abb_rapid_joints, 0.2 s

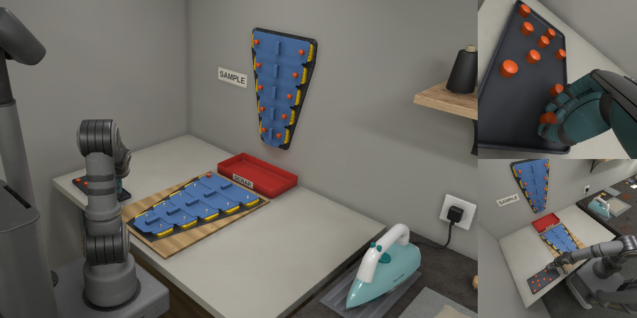R joints -55 6 -5 125 22 14 -27, 305 345 17, 0 -1 -100, 52 86 0, 15, tips 13 24 105, 18 51 106, 4 52 106. Torso joints 483. Base. Camera -379 -830 809, 66 60 -44, 69 -73 4
MoveAbsJ [-55.3,5.8,-4.5,124.6,21.5,14.0,-27.3], vmax, fine, tool0;
g_MoveTo 14.5;
Set_thumb [13.0,24.3,104.7];
Set_index [18.1,51.1,106.0];
Set_middle [3.8,51.8,105.7];
Set_torso [483.3];
Set_base [0.0,0.0,0.0];

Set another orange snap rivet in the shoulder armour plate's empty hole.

g_MoveTo 9.1;
Set_thumb [12.0,24.3,104.7];
Set_index [18.1,48.1,106.0];
Set_middle [3.8,45.8,105.7];
Set_base [-0.1,0.0,0.0];
